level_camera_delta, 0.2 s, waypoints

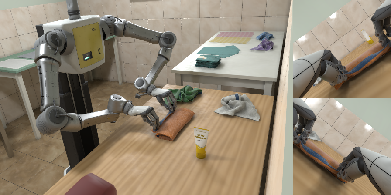R -10 641 1061, 51 83 -22, 76 -56 -33, 0, tips 17 41 135, 25 56 136, 7 57 138, -11 51 132. L 84 640 1219, 46 83 -31, -69 56 46, 0, tips 17 -40 135, 26 -55 136, 7 -54 136, -12 -52 132. Base. Camera 686, -4 42 91, 100 9 0

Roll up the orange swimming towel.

R499511501500500498500t506544475i494475488m498481490r500500500 L499511501499500499500t506454475i492526487m498515491r500500500
